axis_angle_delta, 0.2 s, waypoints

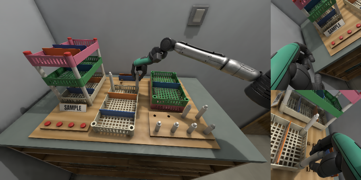R 583 -71 1018, 5 10 -99, 48 87 11, 9, tips 15 34 124, 25 59 125, 6 57 125, -10 43 56, -22 42 51. L 227 445 1112, 0 0 -100, -99 15 0, 19, tips 17 -23 107, 17 -71 107, 7 -44 74, -10 -40 66, -21 -39 60. Base. Camera 148 -9 1296, 76 -9 -64, -10 -99 1

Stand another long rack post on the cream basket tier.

right position: 0.0 0.0 -1.1; rotation: 0.97 -0.16 -0.18 0.3; gripper: 0.0; thumb: 0.3 2.1 -0.8; index: -0.4 -1.4 -0.5; middle: -0.1 -0.7 -0.3; ring: 0.0 0.0 0.0; little: 0.1 0.0 0.0
left position: 0.0 0.0 0.0; rotation: 0.36 0.20 0.91 0.2; gripper: 1.9; thumb: 0.0 0.0 0.0; index: 0.0 0.0 0.0; middle: 0.0 0.0 0.1; ring: 0.0 0.0 0.0; little: 0.0 0.0 0.0
base: 0.0 0.0 0.0
